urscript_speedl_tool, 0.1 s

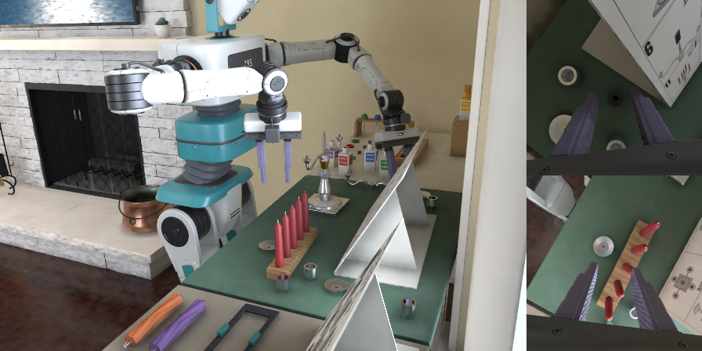R 11 425 1176, 1 97 26, 100 0 -7, 46. L 404 571 1461, 11 94 -32, -95 0 -32, 46. Base. Camera 1426, -2 34 94, 100 5 0

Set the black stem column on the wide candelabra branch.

speedl(in_tool([0.000, 0.000, 0.000, 0.00, 0.00, 0.00]), a=5) # right
rq_move(164) # right
speedl(in_tool([-0.003, 0.000, 0.010, -0.01, 0.01, 0.03]), a=5) # left
rq_move(164) # left
set_base([0.000, 0.000, 0.00])
